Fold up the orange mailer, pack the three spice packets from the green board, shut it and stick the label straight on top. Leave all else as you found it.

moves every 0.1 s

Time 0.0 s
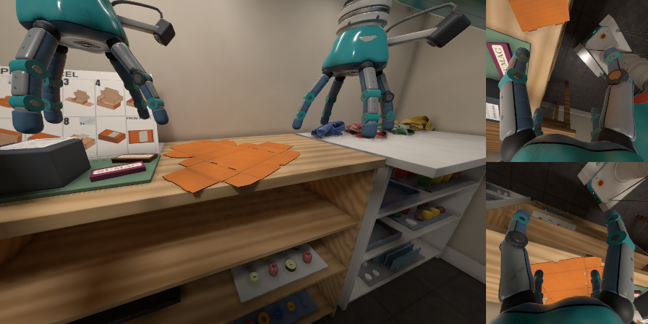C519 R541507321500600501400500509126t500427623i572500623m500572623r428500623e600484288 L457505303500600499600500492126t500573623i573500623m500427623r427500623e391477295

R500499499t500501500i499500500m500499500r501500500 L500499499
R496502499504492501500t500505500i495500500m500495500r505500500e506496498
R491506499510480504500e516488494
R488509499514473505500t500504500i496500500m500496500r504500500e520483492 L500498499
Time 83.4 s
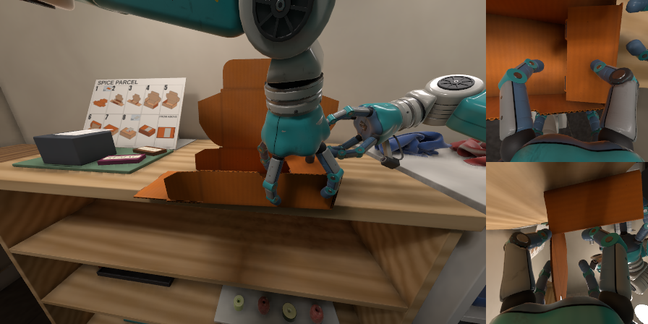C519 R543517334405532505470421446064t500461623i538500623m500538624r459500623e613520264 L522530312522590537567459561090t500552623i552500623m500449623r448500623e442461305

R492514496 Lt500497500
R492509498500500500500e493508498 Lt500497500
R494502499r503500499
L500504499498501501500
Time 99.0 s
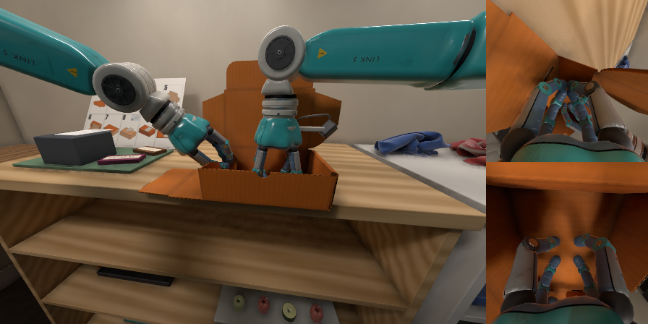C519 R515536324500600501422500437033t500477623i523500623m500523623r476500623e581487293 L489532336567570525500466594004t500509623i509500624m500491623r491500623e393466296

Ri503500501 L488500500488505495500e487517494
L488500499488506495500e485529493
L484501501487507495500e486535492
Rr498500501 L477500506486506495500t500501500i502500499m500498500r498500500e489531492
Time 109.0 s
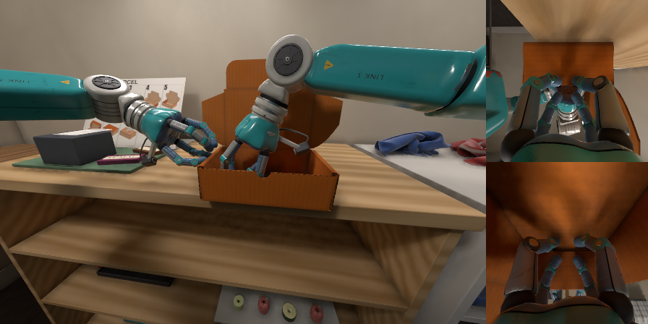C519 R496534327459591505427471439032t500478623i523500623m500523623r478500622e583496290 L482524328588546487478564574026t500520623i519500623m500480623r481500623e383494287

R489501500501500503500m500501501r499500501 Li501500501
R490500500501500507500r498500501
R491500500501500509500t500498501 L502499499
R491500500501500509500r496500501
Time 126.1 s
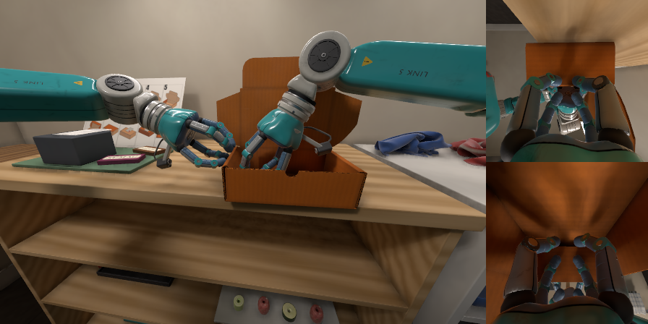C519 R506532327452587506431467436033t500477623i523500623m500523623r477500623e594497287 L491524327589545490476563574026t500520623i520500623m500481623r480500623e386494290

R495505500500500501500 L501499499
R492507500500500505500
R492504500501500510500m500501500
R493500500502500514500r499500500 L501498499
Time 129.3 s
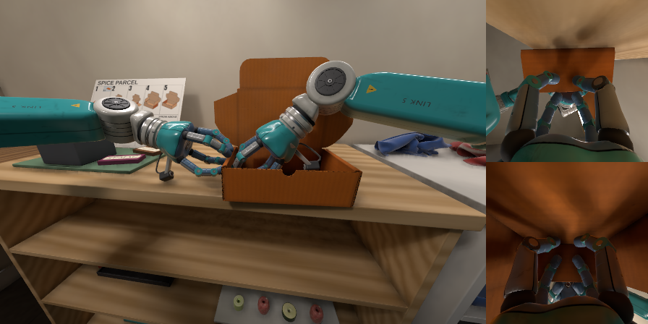C519 R500533328433574507442453433032t500477623i523500623m500522623r477500623e595506284 L491527328594534494481566573027t500520623i524500623m500480623r481500624e385503286

Rm500514503r491500502 L506507497i498500500m500506497r505500499
R492499499 L506509497i497500500
L505512497i496500500r504500498
R493499499 L505513497
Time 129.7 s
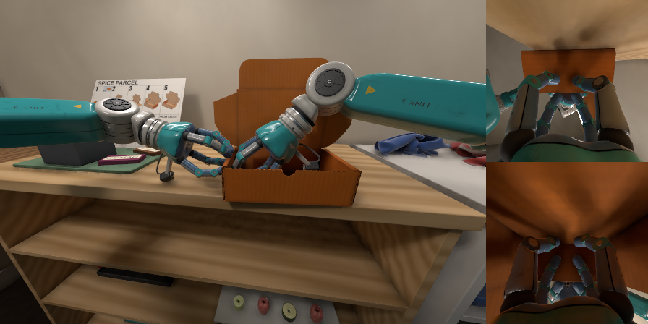C519 R500534329433574507442454433032t500477623i523500623m500522623r477500623e595506284 L491527328594534493481566573027t500520623i523500623m500479623r480500624e385503286

Rt500496501m500514503 L505513497i495500500r505500497
Rr490500503 Lr505500497
Rm500515503 Li495500501m500508497
Li495500501m500509497
R494498499 L505512497499500501500
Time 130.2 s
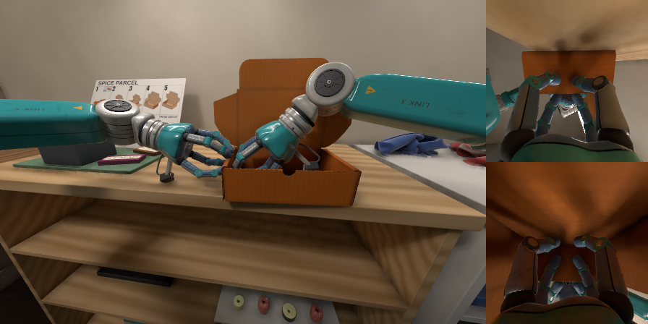C519 R500534329433574507442454433032t500477623i523500623m500522623r477500623e595506284 L491528328594533493482566573028t500519623i522500623m500478623r479500624e386503286

R495498499499499501500 L504514497i494500501m500510497r507500497
R497498499 L503515497500499501500
R498498499 L502515498m500511496
R500498499499499499500m500515503 L502516498i495500500m500512496r509500496
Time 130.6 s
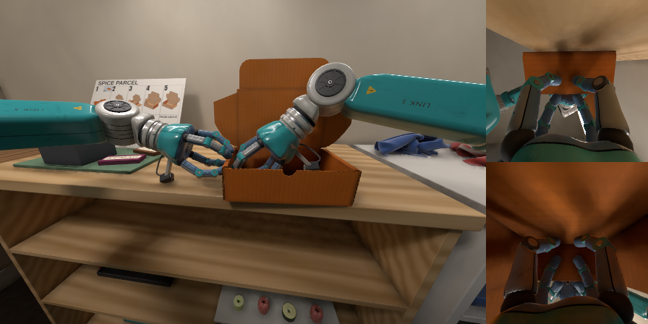C519 R500533329432573506443453432034t500477623i523500623m500524623r476500624e595506284 L491528328594533493482566572030t500520623i521500623m500477624r478500624e386503286

R501497499499499497500r491500502 Li495500500
R502497500500500495500m500511502 L502513498m500513495r510500496
R503496500500500493500m500508502r495500501 L502506498i495500500m500514495
R504495500499500491500t500499500m500503500r501500499 L501499498r511500496
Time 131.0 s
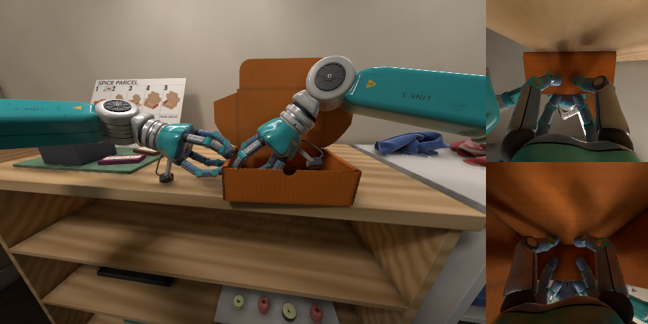C519 R502533328437578505440457432045t500474624i523500623m500532625r469500625e595503285 L491528328594534493481567572030t500520623i520500624m500477624r477500624e385503286

R504495500499500490500t500506498i494500498m500488496r513500496 L500492498m500515494r512500495
R503495499499500492500t500511496i488500495m500479493r520500493 L499489499i495500499
Rt500515494i482500492m500475490r524500490
R501498499500500499500t500497501i505500502m500500501r497500501 L500496499t500499499i496500498
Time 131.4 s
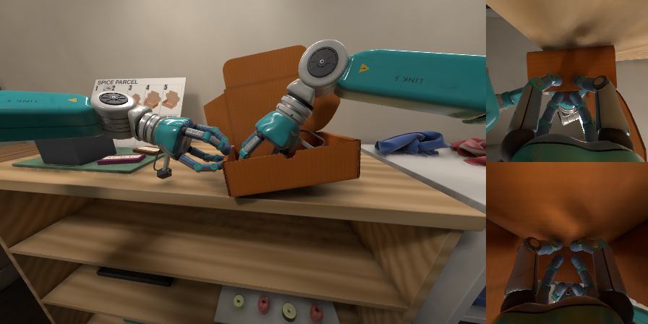C519 R503532328446584504436462433017t500484620i512500619m500515619r487500619e593499287 L490525327594535493481566572024t500521624i519500624m500483623r486500621e384501286

Lt500498499r502500499
Lm500507496
Rt500495502i507500502 Lr499500501
Ri506500502 Li497500498m500506496r498500501
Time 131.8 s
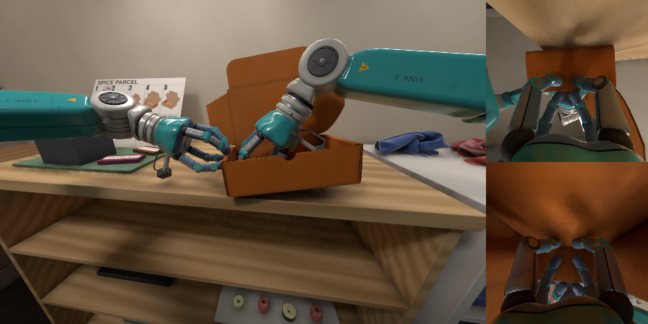C519 R503531328446584505436463433030t500478622i520500622m500522623r478500623e593498287 L490525327594535494480566572022t500519623i519500623m500483623r486500620e384501286

Rt500497501i506500502 Lt500501500r496500502
Rm500501500 Lm500505496r496500502
Rt500500501i505500501 Lr496500502
Rt500501500 Lm500504497r497500501
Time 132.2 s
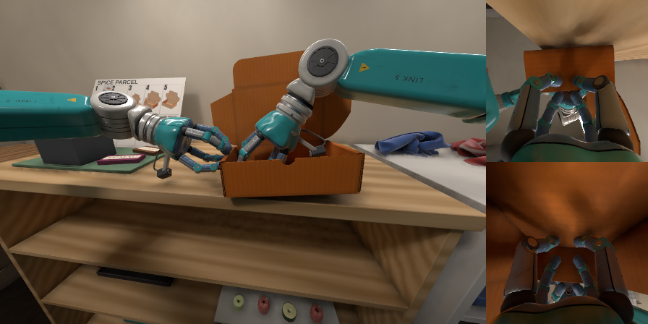C519 R503532328446584504436463433034t500476623i523500623m500523623r477500623e593498287 L490525327594535494480566572024t500520623i519500622m500483622r483500622e384501286

Ri504500501 Li497500500m500504497
Lm500504497
Ri501500501 Li499500500m500502499r499500500
Ri498500500 Li502500500m500496502
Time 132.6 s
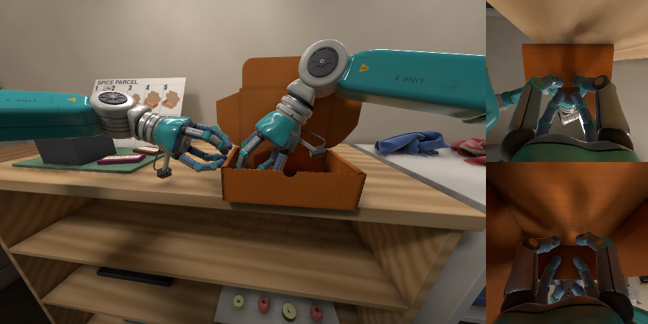C519 R503532328446584504436463433033t500477623i526500624m500523623r477500623e593499287 L490525327594534494481566572021t500520623i517500622m500486620r481500623e384501286

R503495499t500493500i504500499m500507500r493500500 L501499499500500503500t500507500i510500501m500487503r492500500
R510485498i504500499 L502497500501501510500t500510500i512500501m500486502r490500500
R519477496500500501500t500495500 L503495500501502516500t500508500
R531477495501501504500 L503495500502502518500
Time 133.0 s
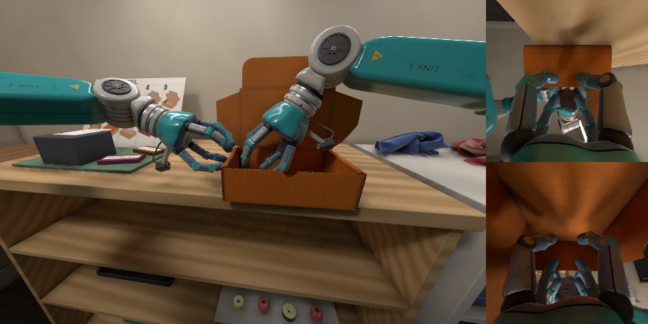C519 R508527327446584505436462433045t500470623i529500623m500529623r471500623e597496286 L491524327588547492473563573042t500529623i527500623m500473623r473500623e386493289

R540480493501501506500 L503496500502501518500
R547480492500501508500 L503496500502501519500
R549480492500501508500 L503497500501501516500
R551482493501501509500e539506468 L502501500
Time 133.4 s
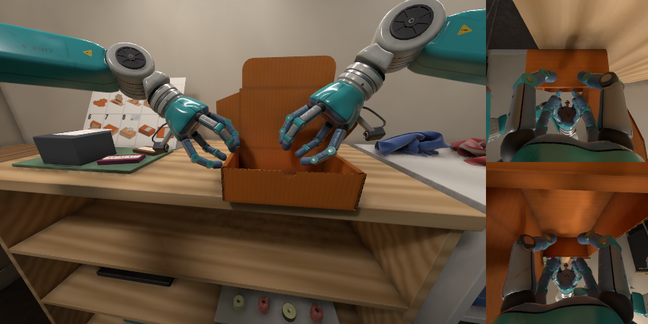C519 R527518325437577507439456434046t500470623i530500623m500530623r470500623e615496276 L492524328573568492460552575046t500530623i529500623m500471623r471500623e391479295

R550487495501501509500 L501503499500500502500
R547493497500501508500 L501502498
R539500499500501506500
R520511499 L500499499
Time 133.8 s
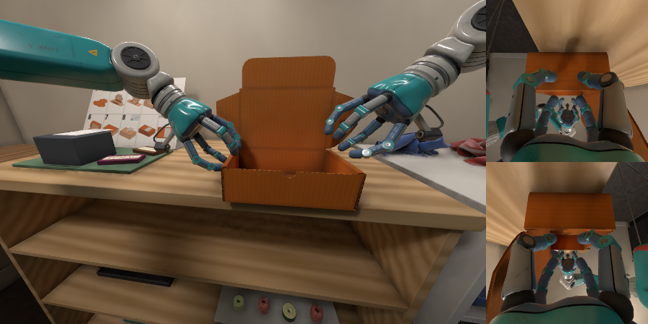C519 R547515324428569509444450434046t500470623i530500623m500530623r470500623e628498263 L492525328572569492459551575046t500530623i529500623m500471623r471500623e392479296

R504518499500500501500
R497518499
R495513500 L502498499
R492506500 L505498499
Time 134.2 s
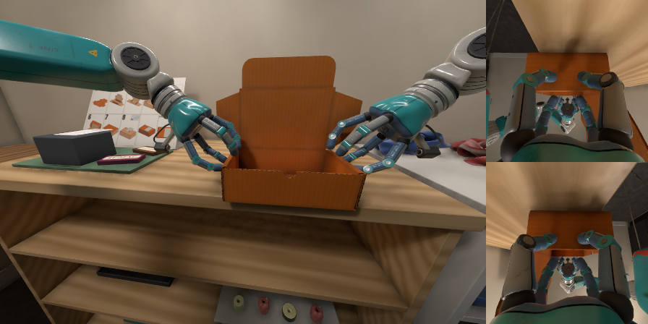C519 R547523324428569508444449434046t500470623i530500623m500530623r470500623e628502261 L493525328572569492459551575046t500530623i529500623m500471623r471500623e392479296

R492501500 L507499499
hold
hold
R489498503i499500500 L494499503500501500500
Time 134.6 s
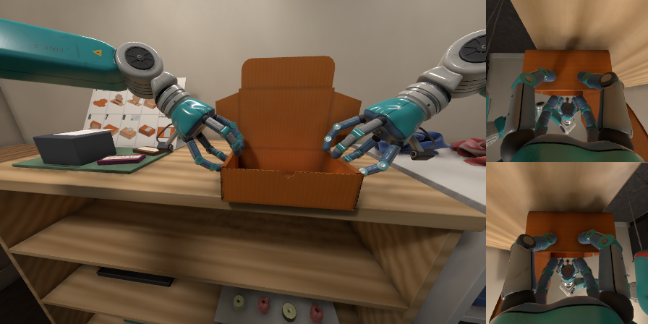C519 R546523324428569508444450434047t500470623i531500623m500530623r470500623e627503262 L494525328571570492459551575046t500530623i531500623m500471623r471500623e393479297

R480498508500501501500 L485499508
R470499513i498500500 L475499515500501499500i498500500
R466499515501502501500 L470498518
R468498514 L473498516501501499500i497500500
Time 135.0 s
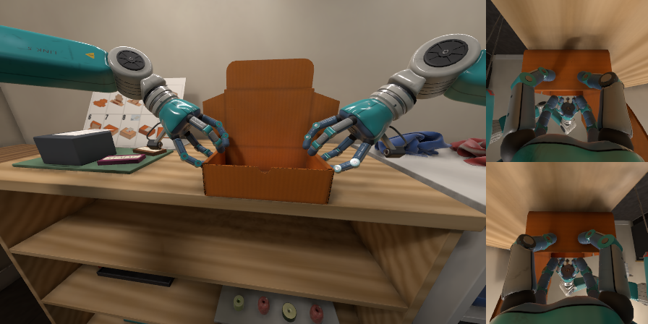C519 R536523329428569510443449435047t500470623i531500623m500530623r470500623e620503269 L484525334571570491460551576046t500530623i532500623m500471623r471500623e389480294

R476498510500502500500 L479498512501501500500i496500500
R491498504 L484498507500501500500
R504498500i497500500 L488498503i495500499
R507492499 L491493500i498500499
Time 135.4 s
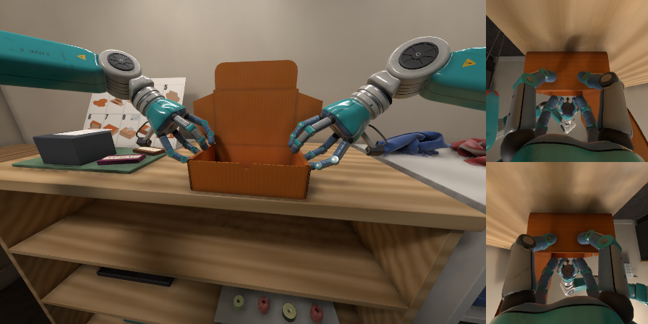C519 R531523332428569511442449436047t500470623i529500623m500530623r470500623e616503272 L476525338571570490461551577046t500530623i529500623m500471623r471500623e387481292

R504487499i500500501 L496487499i501500500
R500481499i501500500 L500481499
R496478500 L504479498
R484484502 L516484497
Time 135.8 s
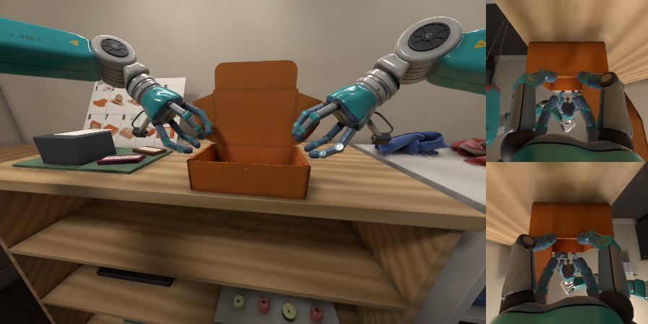C519 R531516332428569511442449436047t500470623i529500623m500530623r470500623e617499274 L476519337571570490461551577046t500530623i529500623m500471623r471500623e386477292

R474492503 L525492496
R481498502 L519498497
hold
L501498498
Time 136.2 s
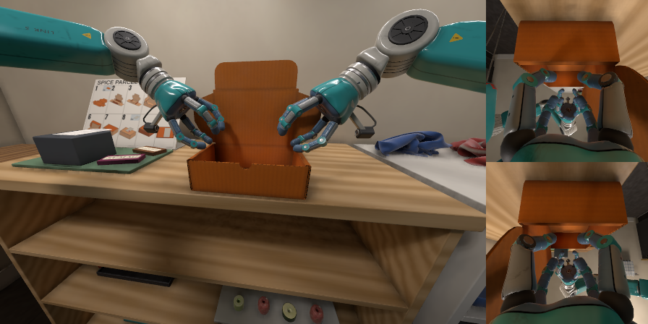C519 R524515333428569511442449436047t500470623i530500623m500530623r470500623e612499277 L483517337571570490461551577046t500530623i529500623m500471623r471500623e390477295

hold
R500499499
R499502497 L501502499
R499506495500501500500 L501506499500501500500
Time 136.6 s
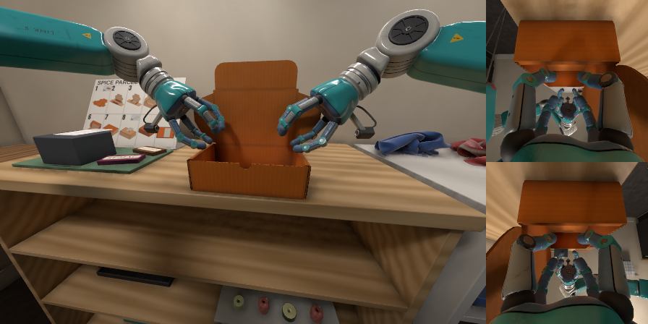C519 R524515332428569511442449436047t500470623i530500623m500530623r470500623e612499277 L483517336571570490461551577046t500530623i529500623m500471623r471500623e390477295

R499508496 L501508499
R500508498 L500508499
R500507499 L500507500
R500509500 L500509500
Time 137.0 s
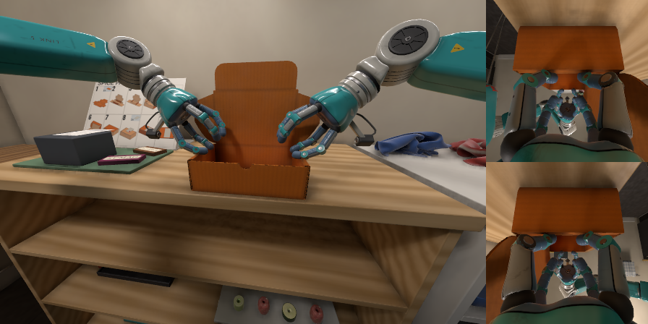C519 R524518332428568511442449437047t500470623i527500622m500530623r470500623e613501277 L483520336571569489462551577046t500530623i527500622m500471623r471500623e391479296

Ri504500501 Li504500501
L500508501
Ri506500502 Lt500501501i507500502
Ri507500502 Li508500502
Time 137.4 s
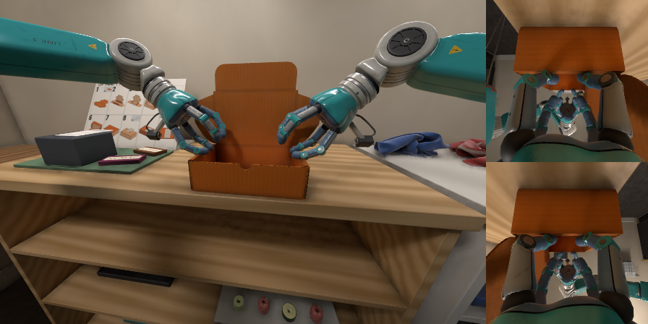C519 R524518332428569511442449437046t500471623i526500622m500530623r470500623e613501277 L483521337571570489461551577044t500528623i525500622m500471623r471500623e391479296

Rt500499500i508500502 Lt500502501i509500503
R500509501 L500510501i510500503
R500511501i509500503 L500511502i511500503
Rt500498500i510500503 L500512502t500503500i512500503
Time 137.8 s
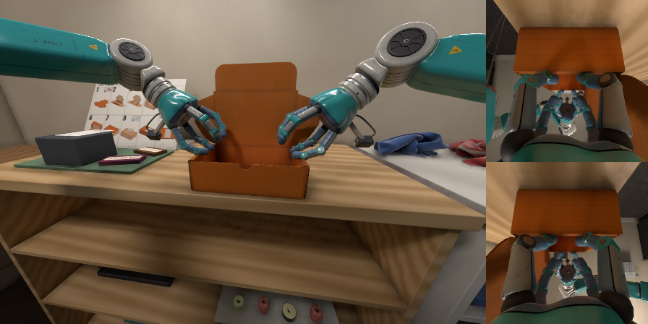C519 R524518332428569511442449437045t500471623i525500622m500530623r470500623e613501277 L483521337571570489461551577044t500528623i525500622m500471623r471500623e391479296

Ri511500503 Lt500503500i513500503
R499511502i513500503 Lt500504501
Rt500497501 Li515500503
Ri514500503 Li515500504
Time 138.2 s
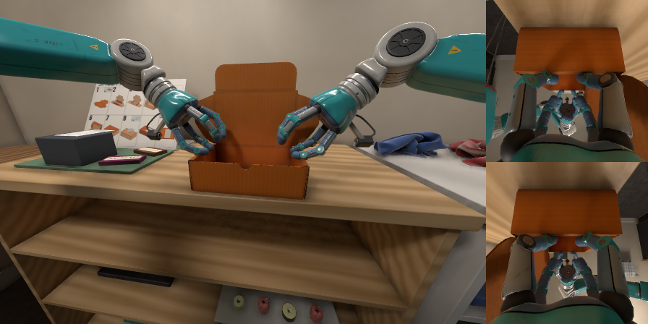C519 R524518332428569511442449437045t500471623i525500622m500530623r470500623e612501277 L483521337571570489461551577044t500528623i525500622m500471623r471500623e391479296

Ri515500503 Li516500504
Ri516500503 Lt500505501i517500504
Rt500496501i517500503 Li518500503
Ri518500503 Lt500505501i518500503
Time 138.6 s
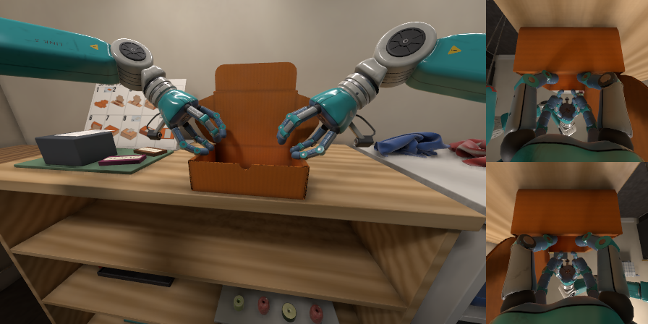C519 R524518332428569511441449437045t500471623i526500622m500530623r470500623e612501277 L484521337571570489461551577045t500529623i526500623m500471623r471500623e391479296

Li519500503
R499510502t500496501i519500503 L499511501i520500503
R499505502i520500503 L499505501
R500499501t500496501i520500503 L499498501i521500503
R500491500i519500503 L500490500t500504501
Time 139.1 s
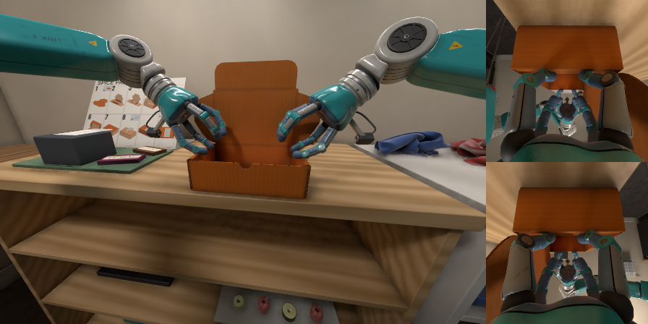C519 R524517332428569511441449437049t500468624i532500624m500530623r470500623e612500277 L484519337571570489461551577049t500533624i533500625m500471623r471500623e391478295

R501484496501500500500t500501500i517500502 L496483497t500505500i523500500m500495500r495500500
R511481483501499497500t500503499i511500500 L478480491499497504500t500510499i526500497m500487500r487500500
R522482469500499493500i494500498 L459480485496494509500t500517499i515500497m500479500r479500500
R528485459499499491500i486500498 L447482480495492512500t500521499i509500498m500476500r476500500
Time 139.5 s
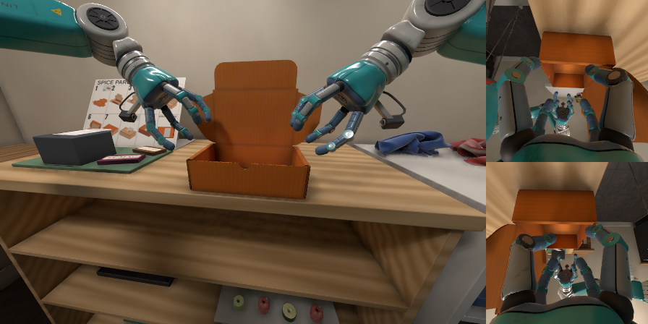C519 R530510323434574511438454436047t500470623i541500625m500530623r470500623e618495274 L471512332565576491452550572077t500547623i558500623m500456623r456500623e385471291

R530487455499498490500i486500498 L441485478494491514500t500515500i502500500m500482500
R531489454499498490500 L438488478494490515500
R532490452498498490500e527484473 L437490477495489515500i499500500
R531491452498498490500 L438491477495489514500
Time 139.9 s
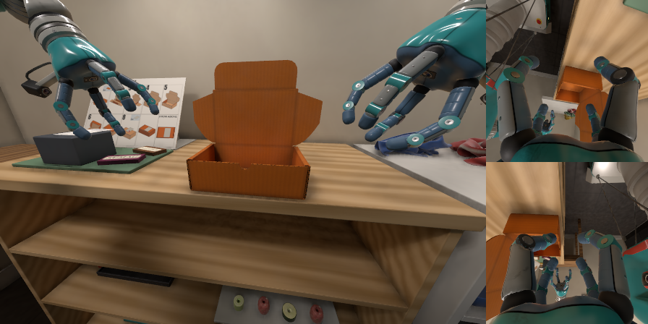C519 R544506303445583508433462436047t500470623i531500623m500530623r470500623e631487263 L444507323548587494431542559102t500558623i559500623m500442623r443500623e370461276

R530492453498497490500 L438493478496488514500
R528491457498497491500 L437494478497488515500
R524491462498498492500 L436495477497488515500
R514494477499499495500 L437495478497488515500
